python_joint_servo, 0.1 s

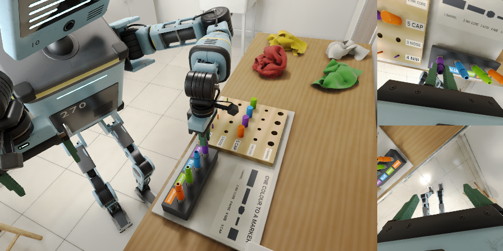R joints 150 42 -89 104 -65 104 -115, 459 -197 291, 0 0 -100, 0 -100 0, 110. L joints 138 41 -104 102 101 -84 83, 520 200 127, 1 0 -100, 41 -91 0, 16. Torso joints 336. Base. Camera 910 -143 702, -58 42 -70, 66 75 -9
right.servo_j([2.618, 0.735, -1.556, 1.815, -1.127, 1.807, -2.006])
right.gripper.move(0.110)
left.servo_j([2.414, 0.716, -1.813, 1.785, 1.764, -1.472, 1.452])
left.gripper.move(0.016)
torso.move(0.336)
base.move(0.000, 0.000, 0.000)

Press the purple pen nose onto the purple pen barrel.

right.servo_j([2.617, 0.731, -1.558, 1.807, -1.129, 1.808, -2.009])
left.servo_j([2.388, 0.711, -1.828, 1.785, 1.739, -1.453, 1.456])
left.gripper.move(0.000)
